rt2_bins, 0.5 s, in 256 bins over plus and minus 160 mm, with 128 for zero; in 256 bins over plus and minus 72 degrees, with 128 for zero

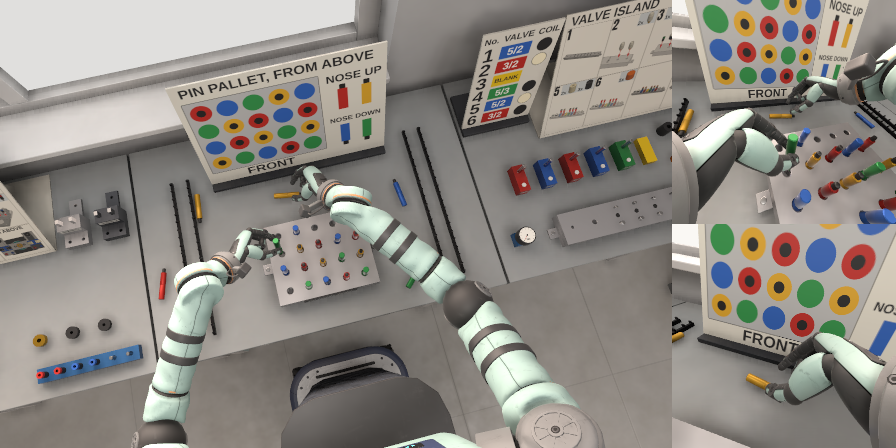R 609 24 47, 7 58 -81, 99 -12 0, 14, tips 13 21 104, 12 58 106, 5 37 62. L 481 90 85, -15 -77 -62, -97 0 23, 2, tips 13 -29 104, 13 -50 105, 6 -37 54. Base. Camera 240 21 1088, 25 -6 -97, -24 -97 0

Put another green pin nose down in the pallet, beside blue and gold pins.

0 129 130 124 130 128 126 211 128 128 128 128 128 128 128 128 128 128 127 126 126 128 129 255 129 128 129 128 128 128 128 128 128 128 128 128
